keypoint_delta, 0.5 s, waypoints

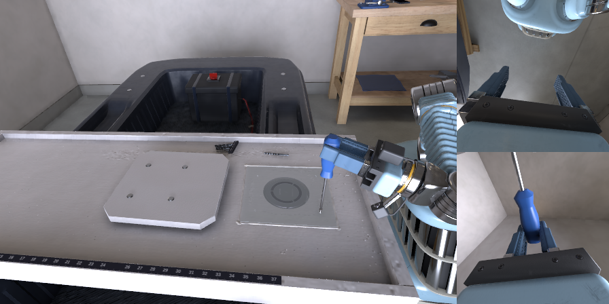R 174 334 458, -86 -20 47, -48 1 -88, 29. L 799 337 517, 0 100 0, 99 0 -13, 94. Camera 1298, -4 59 81, 100 7 0

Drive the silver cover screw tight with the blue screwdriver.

R495505491499502492523502544 L500500500
